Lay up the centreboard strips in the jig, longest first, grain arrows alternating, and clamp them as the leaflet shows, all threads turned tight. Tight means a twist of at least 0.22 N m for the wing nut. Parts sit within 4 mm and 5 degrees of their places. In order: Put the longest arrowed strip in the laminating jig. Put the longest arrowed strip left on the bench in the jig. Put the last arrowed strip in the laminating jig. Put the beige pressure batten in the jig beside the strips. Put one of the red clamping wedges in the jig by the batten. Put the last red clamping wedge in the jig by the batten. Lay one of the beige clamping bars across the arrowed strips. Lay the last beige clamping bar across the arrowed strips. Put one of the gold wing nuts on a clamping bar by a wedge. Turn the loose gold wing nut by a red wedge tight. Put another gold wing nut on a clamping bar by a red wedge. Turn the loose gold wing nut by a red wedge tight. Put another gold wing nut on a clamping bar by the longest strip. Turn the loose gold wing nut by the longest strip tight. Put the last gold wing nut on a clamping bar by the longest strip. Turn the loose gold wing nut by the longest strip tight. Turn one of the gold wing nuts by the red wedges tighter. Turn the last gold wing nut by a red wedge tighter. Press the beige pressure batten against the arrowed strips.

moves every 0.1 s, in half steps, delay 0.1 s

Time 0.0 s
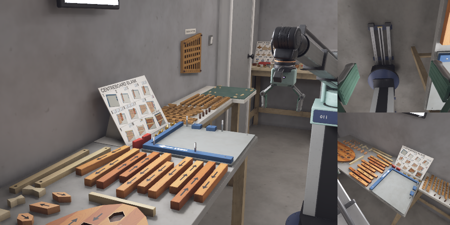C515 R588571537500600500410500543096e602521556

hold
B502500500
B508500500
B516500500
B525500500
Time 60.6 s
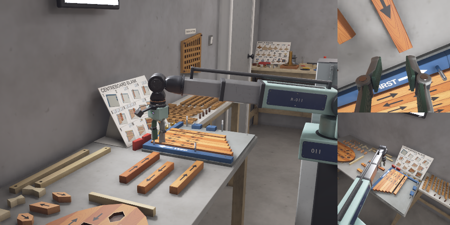C515 R482619597500600500428500569035e504564594

R429538397499448502500
R451546427499462502500
R471540459499478502500
R488526483
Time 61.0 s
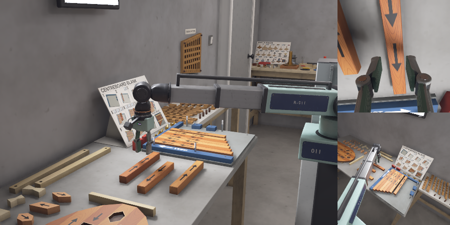C515 R470625581500600500411500545035e495570581

hold
R500502500500500500500
R500500500
hold
R500502500
R500516500
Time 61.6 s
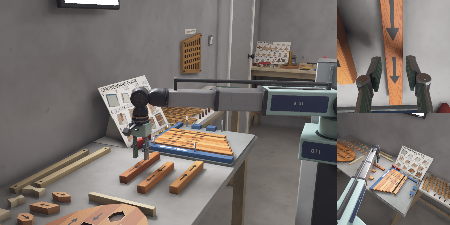C515 R469627580500600500410500543035e494571581

R500534500
R500546500
R500546500
R500530500
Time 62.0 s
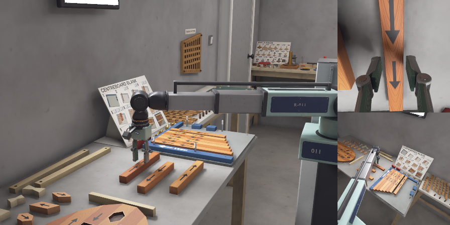C515 R469633580500600500410500543035e494577581

hold
hold
hold
R500500500500500500483
hold
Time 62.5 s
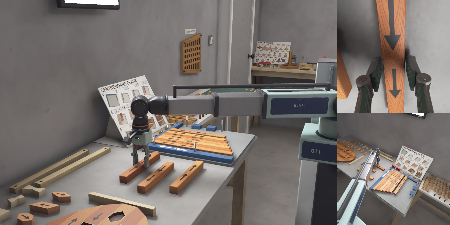C515 R469636580500600500410500543035e494579581

hold
hold
hold
hold
R502478501
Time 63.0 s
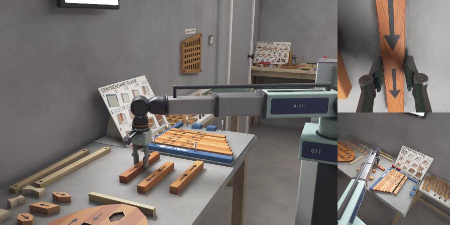C515 R469636580500600500410500543029e494579581

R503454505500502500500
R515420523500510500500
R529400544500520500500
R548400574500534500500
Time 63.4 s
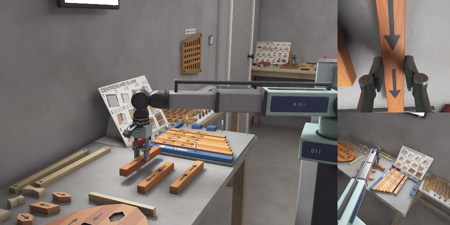C515 R471625583500600500412500547029e496569583

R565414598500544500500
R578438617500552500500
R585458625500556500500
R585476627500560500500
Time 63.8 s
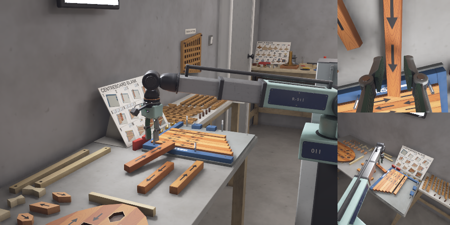C515 R483612601499600500428500570019e508559599

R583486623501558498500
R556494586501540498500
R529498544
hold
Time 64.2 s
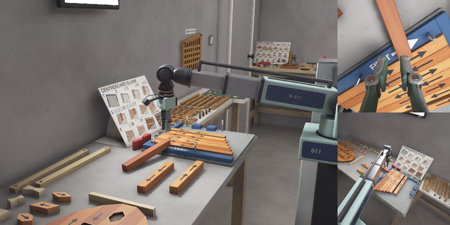C515 R494611617500600500449500586018e518557613

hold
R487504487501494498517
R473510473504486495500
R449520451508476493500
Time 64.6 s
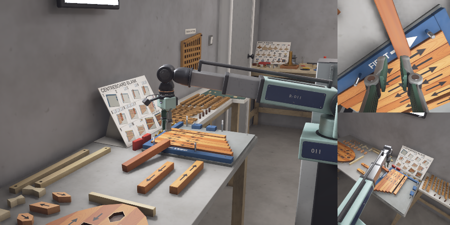C515 R492611616501600501447500585024e516558611

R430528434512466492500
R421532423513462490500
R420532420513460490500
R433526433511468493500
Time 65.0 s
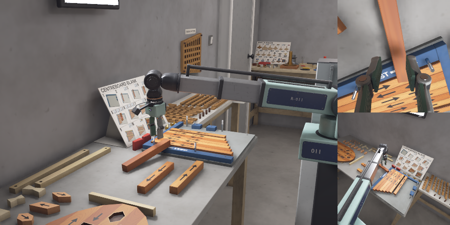C515 R480616604505599509430498572035e502562598

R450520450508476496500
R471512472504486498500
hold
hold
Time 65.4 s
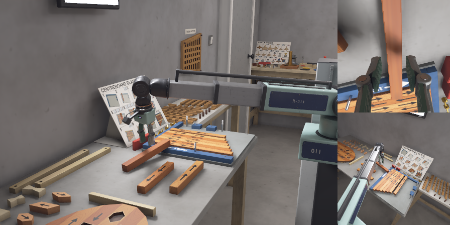C515 R474619597506599513423497564035e495564590

hold
R500514503502500501500
R502528507502498504500
R502540507
R502540507
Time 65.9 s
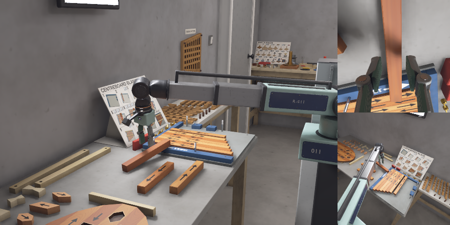C515 R474622598505599513422495563035e496568590

R503540505
R502534504
R502524504
hold
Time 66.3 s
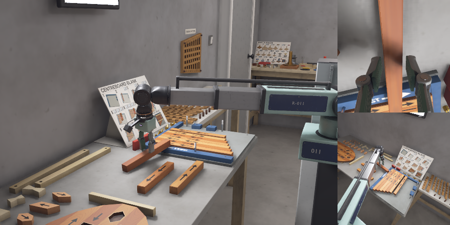C515 R474628599504599514422495563035e497573591

hold
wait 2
R500500500500500500481
hold
hold
